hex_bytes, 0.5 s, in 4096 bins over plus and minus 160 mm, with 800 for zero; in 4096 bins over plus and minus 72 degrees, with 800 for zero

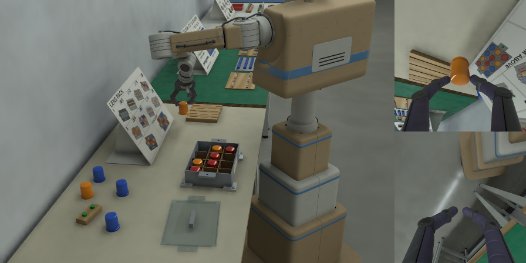R 557 837 2037, -1 100 0, -95 -1 -31, 8, tips 0 -13 146, 0 12 146. L -94 802 1828, -13 91 38, -95 0 -31, 37, tips 0 27 146, 0 -27 146. Base. Camera 933, -2 46 89, 100 4 0

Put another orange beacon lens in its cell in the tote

80480B7FC800800800EED80080080080080080080580B802800800800BC180080080080080080035CC447FA
